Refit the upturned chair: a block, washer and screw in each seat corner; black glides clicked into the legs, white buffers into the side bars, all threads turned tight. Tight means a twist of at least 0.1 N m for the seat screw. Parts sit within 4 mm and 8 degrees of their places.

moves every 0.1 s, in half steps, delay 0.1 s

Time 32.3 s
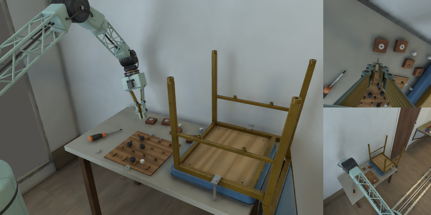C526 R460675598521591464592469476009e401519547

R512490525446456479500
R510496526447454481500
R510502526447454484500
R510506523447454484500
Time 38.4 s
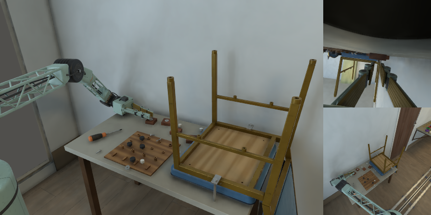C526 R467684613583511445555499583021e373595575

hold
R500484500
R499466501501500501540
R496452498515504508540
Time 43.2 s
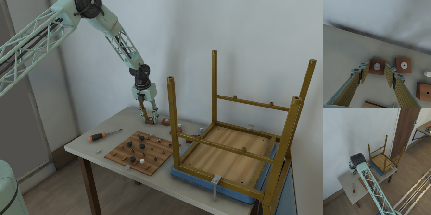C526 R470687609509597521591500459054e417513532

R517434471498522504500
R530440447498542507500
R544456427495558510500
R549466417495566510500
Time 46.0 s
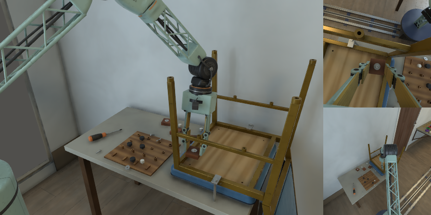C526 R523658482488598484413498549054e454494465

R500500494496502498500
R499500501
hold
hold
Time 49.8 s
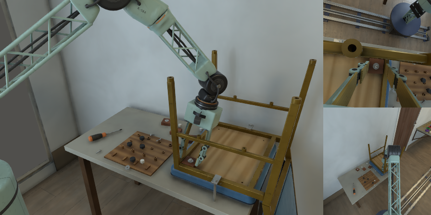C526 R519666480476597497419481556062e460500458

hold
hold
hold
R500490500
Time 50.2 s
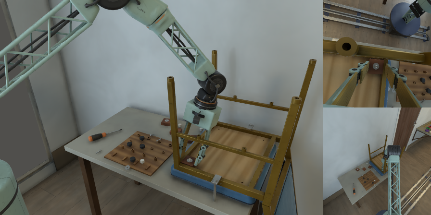C526 R518666481476597497419481556062e460499458

R501480499499500499460
R501476499493498490460
R501480499488496481460
R499486501487496480460
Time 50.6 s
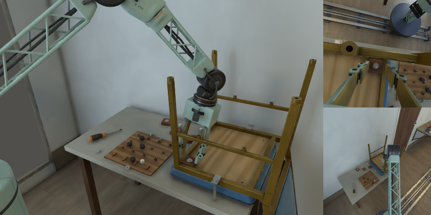C526 R518663480478598495418484556060e458496459

R497496500488496481500
R499500501492498488500
hold
hold
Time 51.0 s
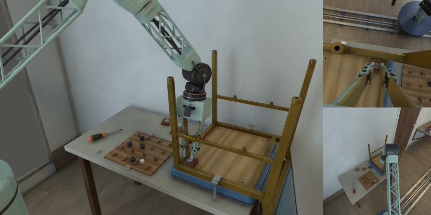C526 R518662481491599488416499554020e451490463

hold
R503484506500498500500
R505472514500494500500
R499476531501478501500
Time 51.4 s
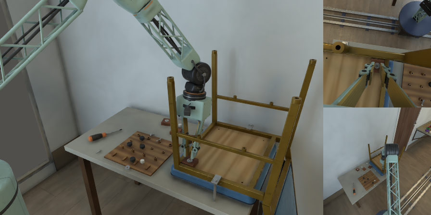C526 R518661481491599487416500554020e451490464

R488496546503460503500
R481508559503444503500
R479512566504436504500
R477514567504432504500
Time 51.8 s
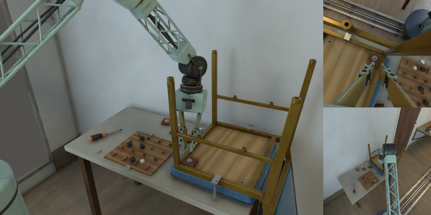C526 R516658490493599487404498529020e448488469

R477514567506432503500
R472512570507432505500
R467514571507434505500
R465516571507434505500
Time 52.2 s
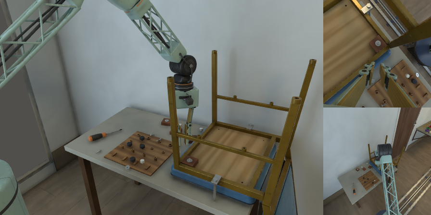C526 R511661505497599487403494477020e444489479

R458516569508434506500
R452516572508432506500
R446516571510432505500
R442518573510434505500
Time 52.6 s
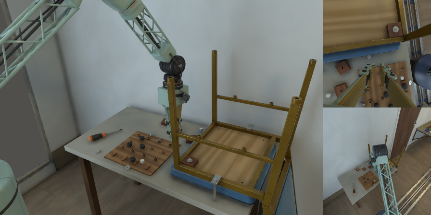C526 R502665521499600490428493431020e439490488

R441520571510434505500
R445522573510434505500
R448524570510434505500
R452526572507432505500
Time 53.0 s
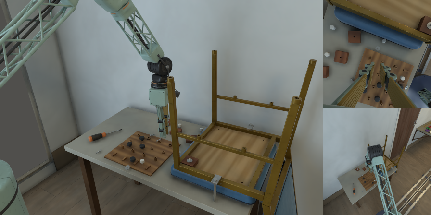C526 R491668535500600495465495406020e433490497

R455526572506432503500
R456526570504434502500
R459526568504434502500
R463528569504434502500
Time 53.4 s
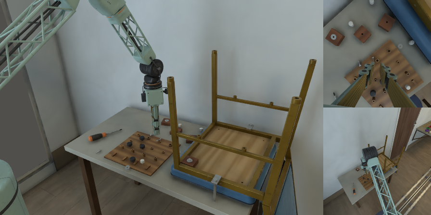C526 R479675552500600498522498403020e428494507

R466526564504438502500
R474520548503452500500
R485512531503468500500
R492506515503484500500
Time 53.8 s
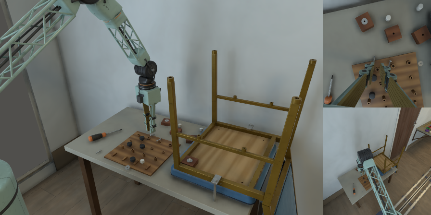C526 R472680566500600499563499422020e424500517

R498502504
hold
hold
R500514500
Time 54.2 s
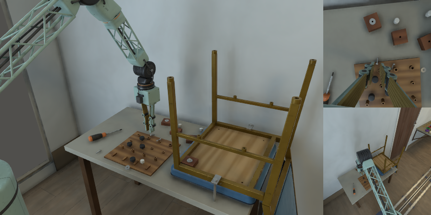C526 R471681568500600500568499427020e423500518

R499526501501502501500
R499534501
R500528500500502500500
R500522500
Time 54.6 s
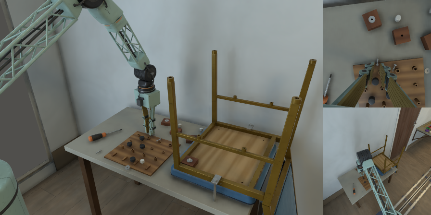C526 R471685568499600500568500426020e425504519

R500514500
R500506500
R500502500
hold
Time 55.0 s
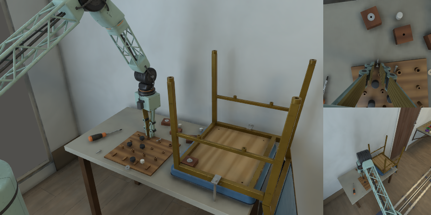C526 R471689568500600500567500426020e426506520

hold
R500500500500500500487
hold
hold
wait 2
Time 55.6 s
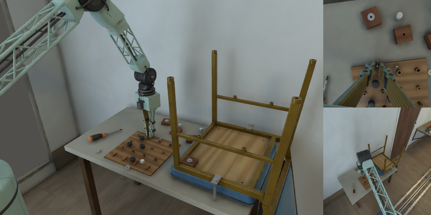C526 R471689568500600500567500426010e426506520

hold
R500500500500500500497
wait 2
R500490500
R503480500
R504466502
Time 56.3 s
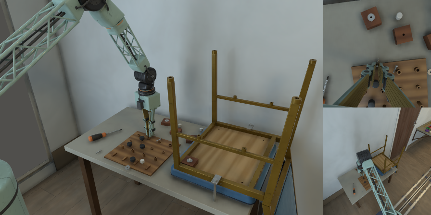C526 R471688568500600500567500426009e426506520

R505458506503504503500
R511462515507522513500
R519472526512540527500
R524484535513550537500
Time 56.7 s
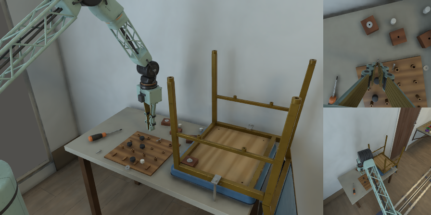C526 R472679570494600503558506419009e426501517

R527484541514554542500
R527488544514556544500
R528490542511554547500
R529492541511554547500
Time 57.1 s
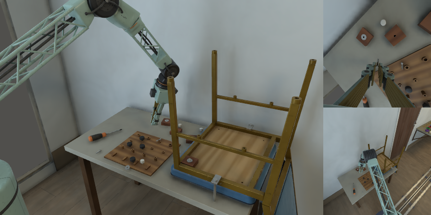C526 R478676579469594518517524404009e438511511

R531498542511556547500
R532502541511556547500
R534508542512556549500
R535510541514554550500
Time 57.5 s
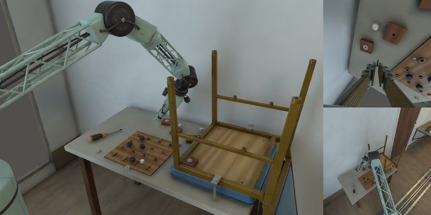C526 R485675588451579537469525408009e452527506

R538514541514552550500
R541518541513550553500
R539520540513548553500
R531520531514538544500
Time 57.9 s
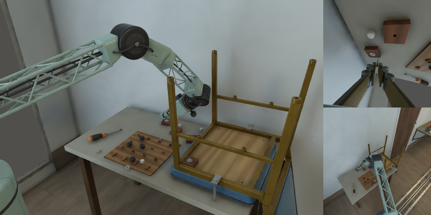C526 R493678597444557561432510428009e464547501

R522514521513528532500
R514508512509516516500
R504504504505508506500
hold
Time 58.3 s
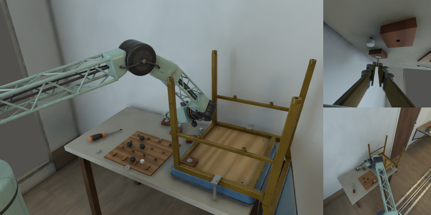C526 R497680601445542572420500440009e470562498

hold
R500502500501500499500
R499504501
R497510503501500499500
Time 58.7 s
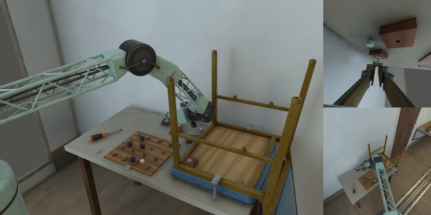C526 R497680601446541573419500441009e470562497

R496510501501500499500
R497510500
hold
R501504501
